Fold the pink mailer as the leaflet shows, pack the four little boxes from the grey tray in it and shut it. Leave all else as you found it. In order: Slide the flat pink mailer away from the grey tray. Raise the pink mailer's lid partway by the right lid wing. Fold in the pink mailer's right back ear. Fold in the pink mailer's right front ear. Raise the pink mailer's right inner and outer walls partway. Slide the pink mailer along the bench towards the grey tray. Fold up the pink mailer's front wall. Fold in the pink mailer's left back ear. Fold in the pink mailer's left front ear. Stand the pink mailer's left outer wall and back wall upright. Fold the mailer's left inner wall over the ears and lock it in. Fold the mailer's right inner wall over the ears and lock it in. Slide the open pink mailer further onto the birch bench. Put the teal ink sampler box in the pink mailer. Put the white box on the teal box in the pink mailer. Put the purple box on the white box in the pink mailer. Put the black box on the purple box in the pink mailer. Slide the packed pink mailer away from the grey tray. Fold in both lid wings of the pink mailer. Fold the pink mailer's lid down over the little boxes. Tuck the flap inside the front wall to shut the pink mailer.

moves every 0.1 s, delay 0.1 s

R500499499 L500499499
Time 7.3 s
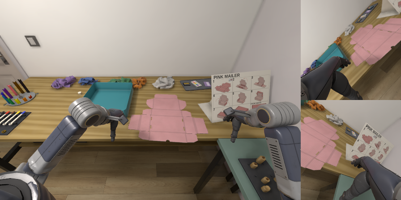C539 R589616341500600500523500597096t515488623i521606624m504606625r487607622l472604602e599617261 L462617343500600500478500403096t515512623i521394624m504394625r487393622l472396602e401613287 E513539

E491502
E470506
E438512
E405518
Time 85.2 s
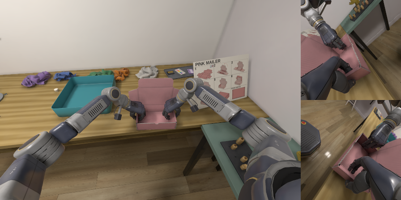C544 R532644366521597512403522492028t516529624i523572625m506571625r490540566l478539560e593593306 L481646364498599511401499487003t513467623i522449624m507448624r490456556l478458551e414597294 E490543

R500501499
Rt500502500
Rt500503500
Rt501505499i500496500m500496499r500500499l500500499
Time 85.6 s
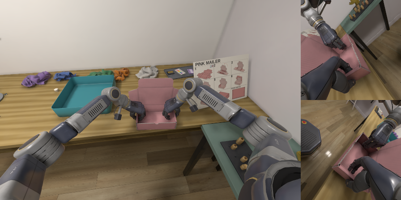C544 R532644366523597512403524492025t515532624i523572625m506571625r490540566l478539560e593593306 L481646364498599511401499487003t513467623i522449624m507448624r490456556l478458551e414597294 E490543

Rt501505498i500496499r500500498
Rt501507498i500495499m500495499l501500498
Rt501508498m500495499r500501498
R501500500499500503500t501509498i500495500r500501498l500501498
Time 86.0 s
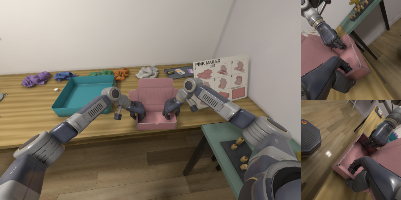C544 R532644366523597512403524492022t515533624i523571625m506570625r490540564l479539558e593593306 L481646364498599511401499487003t513467623i522449624m507448624r490456556l478458551e414597294 E490543

R503499500499500510500t501510497i500495499m500494498
R504498500499500515500t501511497i500494499 Lm498519488
R504497500499500518500t501512496i500493498m500493498r500500499l500500499
R504497500498500519500t501512496i499492498m500493498
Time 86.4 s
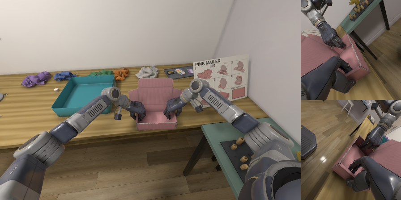C544 R533644366507599511401508492019t515536623i524570625m506568625r490541562l478540557e594597302 L481646364498599511401499487003t513467623i522449624m506448624r490456556l478458551e414597294 E490543

R504498500498500519500t501512496i499492498m500493498r500500499
R503498500499500518500t502512496i499492498m500492497l501500499
R503498500499500517500t502512496i499492498m500491497r500501499
R502499500499500515500t502513496i499491498m499490496e497509495
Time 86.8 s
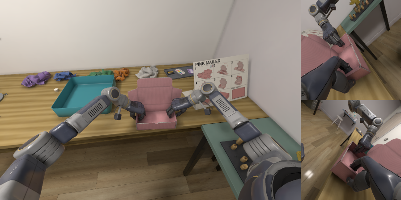C544 R533643366479597509402480492015t515538622i523569625m506568625r490541561l479540555e594604296 L481646364498599511401500487003t513467623i522449624m506448624r490456556l478458551e414597294 E490543

R502499500499500511500i499490498l500500499
R501499499499500507500t502514495i499490497m499489495r499500499
Rt503514495i499489497m500488495
hold
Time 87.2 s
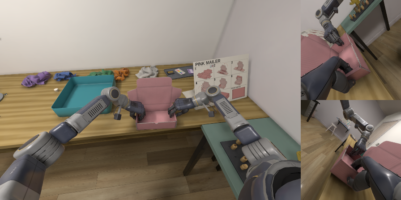C544 R534642366465594507406466493012t514540622i523567625m506567625r490541560l479540555e593607294 L481646364498599511401500487003t513467623i522449624m506448624r490456556l478458551e414597294 E490543

Rt504515494i499490497m500489495r500500499
hold
Rt504518493i499489497m499488495l500501499
Rt504519493m499488495r500501499
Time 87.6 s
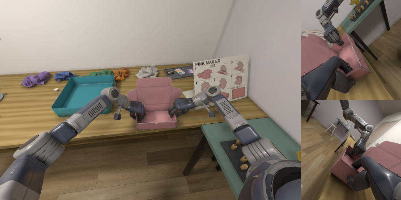C544 R534642366465593507406466493008t515541622i523564624m506564624r490541560l478540554e593607294 L481646364498599511401500487003t513467623i522449624m506448624r490456556l478458551e414597294 E490543

Rt504520492i498489497
Rt504521491m500489495
R496500499500500498500t505522490i498489496m500488494r500500499l501500499
R494501499501500493500
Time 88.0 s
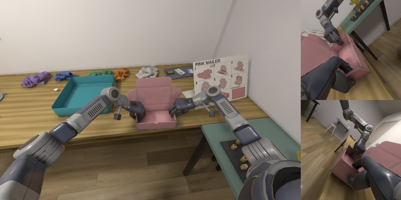C544 R534642366465594507406466493005t515543622i523562624m506562624r490542559l478541553e593607294 L481646364498599511401500487003t513467623i522449624m506448624r490456556l478458551e414597294 E490543

R493502499501499489500t505523488i499488495m499487493
R491503499501499487500t505525487
R491503498501500487500
R492504498501500487500t505528485m499488494r500501499l500500499
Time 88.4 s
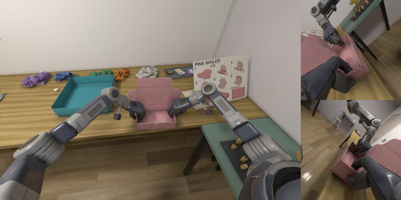C544 R533643366481598509402482492004t515541623i523560623m507560623r490542558l479541553e594605296 L481646364498599511401499487003t513467623i522450624m506448624r490456556l478458551e413597294 E490543

R493506498501500488500t505530483i498489496e500490508 Li498515492m499519487
R493506498501500490500e500491508
R494507499500499493500t506532482i498489496m499488494r500500499
R495507499500499496500
